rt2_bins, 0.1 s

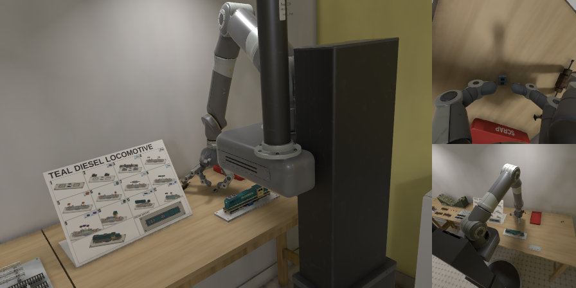R 592 -72 25, 7 6 -100, 82 57 10, 26, tips 0 -26 158, 30 125 157, 0 24 160, -30 125 157. Base. Camera -531 580 596, 82 -50 -29, -54 -84 -9

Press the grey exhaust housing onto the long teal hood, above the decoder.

0 128 128 128 128 128 128 211 128 128 128 128 128 128 128 128 128 128 128 128 128 128 128
